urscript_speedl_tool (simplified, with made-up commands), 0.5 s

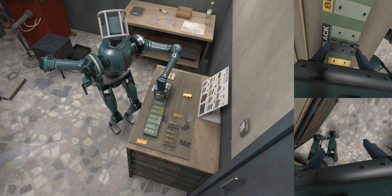R -308 967 806, 0 100 0, -77 0 -64, 110. L 173 1254 971, 1 100 0, -96 1 28, 74. Base. Camera 1317, 4 79 61, 100 -5 0

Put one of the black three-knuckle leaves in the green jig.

right: speedl(in_tool([0.000, 0.000, 0.000, 0.00, 0.00, 0.00]), a=5)
right: rq_move(0)
left: speedl(in_tool([0.000, 0.000, 0.016, 0.00, 0.00, 0.00]), a=5)
left: rq_move(116)
set_base([0.000, 0.000, 0.000])
